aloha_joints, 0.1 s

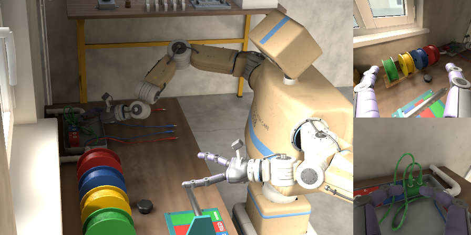R joints 100 29 -126 82 -29 -60 -121, 680 -354 57, 90 -35 -27, -37 -93 0, 27, tips 0 -24 130, 0 20 131. L joints 82 105 -61 144 -23 -6 -163, 409 309 248, 85 -48 -22, -49 -87 -1, 126, tips 0 75 146, 0 -74 147. Torso joints 398. Base. Camera 743 1488 1090, -20 -85 -49, -98 21 4
[1.426, 1.831, -1.065, 2.520, -0.402, -0.098, -2.841, 1.00, 0.000, 0.075, 0.146, 0.000, -0.074, 0.147, 1.752, 0.508, -2.198, 1.422, -0.498, -1.045, -2.105, 0.21, 0.000, -0.024, 0.130, 0.000, 0.020, 0.131, 0.398, 0.000, 0.000, 0.000]

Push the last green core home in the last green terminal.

[1.426, 1.830, -1.064, 2.520, -0.404, -0.100, -2.840, 1.00, 0.000, 0.075, 0.146, 0.000, -0.074, 0.147, 1.808, 0.630, -1.979, 1.598, -0.869, -0.891, -2.023, 0.19, 0.000, -0.020, 0.130, 0.000, 0.020, 0.131, 0.398, 0.000, 0.000, 0.000]
